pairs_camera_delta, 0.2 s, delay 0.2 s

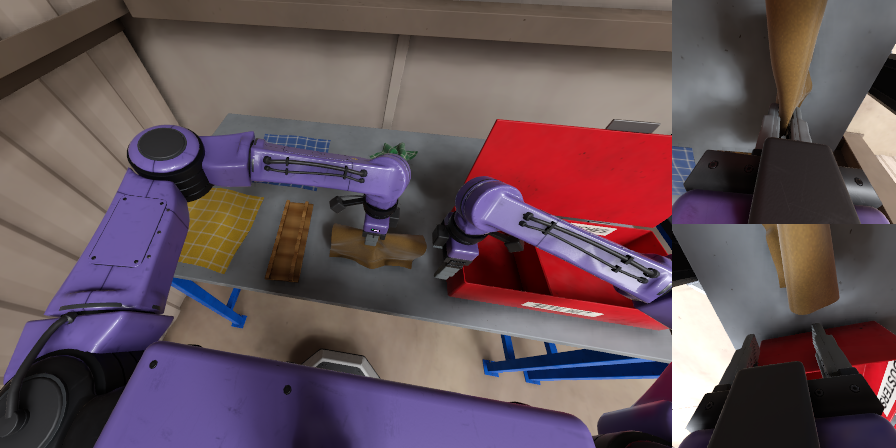R 249 83 567, 0 56 83, 19 -81 55, 70. L 88 33 599, 0 55 83, -19 82 -54, 15. Base. Head 9 56. Camera 605, 0 -56 -83

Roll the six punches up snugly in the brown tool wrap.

R: position x=+0 y=+0 z=+0 | L: position x=+0 y=-8 z=-7 rotation rx=+0.0 ry=+0.0 rz=-0.1 grip=-7 | base forward=+0 left=+0 turn_left=+0.0 | head pan=+0.0 tilt=-0.1
